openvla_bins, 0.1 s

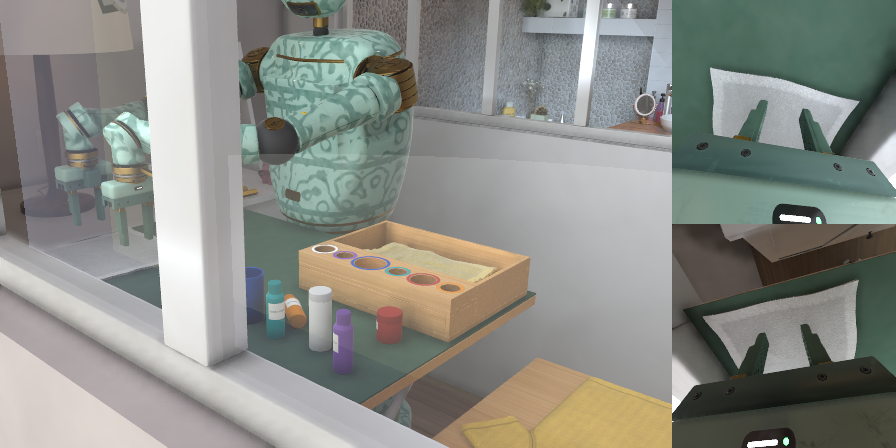R -549 -15 1544, 0 95 30, 68 -22 70, 46. L -409 25 1424, 0 95 31, -68 22 -70, 46. Base. Camera 517, 1 -95 -30

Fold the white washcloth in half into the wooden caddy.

126 132 130 128 128 128 107 126 132 130 129 126 127 106 128 128 128
